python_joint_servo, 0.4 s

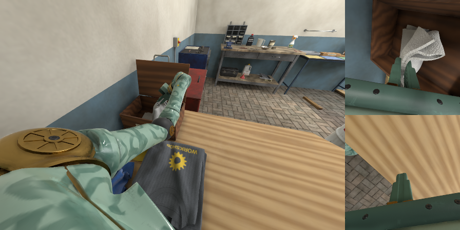R joints 63 73 -66 142 96 -103 10, 358 -274 975, 26 2 -96, 96 -1 26, 0. L joints 60 7 22 60 -6 -137 37, 522 523 988, -29 60 -75, 31 -68 -66, 8. Torso joints 345. Base. Head 42 40. Camera 127 57 1391, 57 51 -64, 67 -74 0
right.servo_j([1.104, 1.275, -1.155, 2.485, 1.682, -1.798, 0.171])
right.gripper.move(0.000)
left.servo_j([1.051, 0.127, 0.377, 1.039, -0.112, -2.391, 0.649])
left.gripper.move(0.008)
torso.move(0.345)
base.move(0.000, 0.000, 0.000)
head.move(0.734, 0.698)

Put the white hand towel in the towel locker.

right.servo_j([1.102, 1.274, -1.156, 2.484, 1.678, -1.795, 0.169])
left.servo_j([1.042, 0.121, 0.371, 1.026, -0.065, -2.394, 0.686])
left.gripper.move(0.006)
